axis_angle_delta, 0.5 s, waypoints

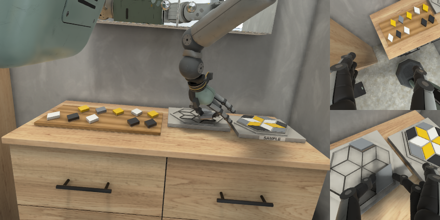R 624 -409 57, 46 -43 -78, -55 -83 12, 36, tips 0 -30 145, 23 88 140, 0 24 147, -23 88 140. L 425 264 334, 41 -13 -90, -51 -85 -11, 126, tips 0 76 145, 23 -74 147, 0 -74 147, -23 -74 147. Base. Camera -208 -209 315, 96 -4 -29, -2 -100 7

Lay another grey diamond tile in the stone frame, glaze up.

right position: 0.1 -0.2 -1.5; gripper: 2.0; thumb: 0.0 0.5 -0.1; index: 0.0 0.0 0.0; middle: 0.0 -0.7 -0.2; ring: 0.0 -0.1 0.1
left position: 0.0 0.0 0.0
base: 0.0 0.0 0.0
